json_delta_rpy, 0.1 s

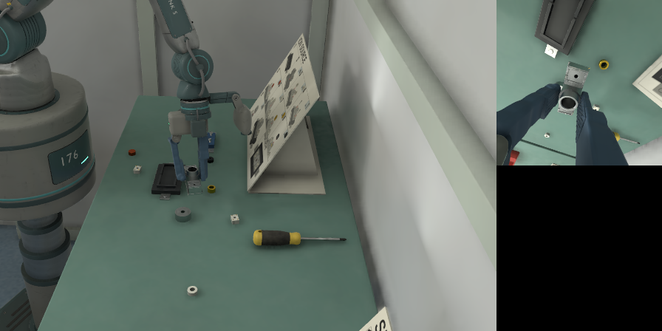R 513 29 905, 17 -20 -96, 79 61 1, 32. Camera 1051 -894 1601, -35 77 -53, 90 43 3

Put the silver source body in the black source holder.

{"arm": {"position": {"x": -20.3, "y": 10.6, "z": -0.3}, "rotation": {"roll": -0.2, "pitch": 0.1, "yaw": -2.6}, "grip": 0.22}}
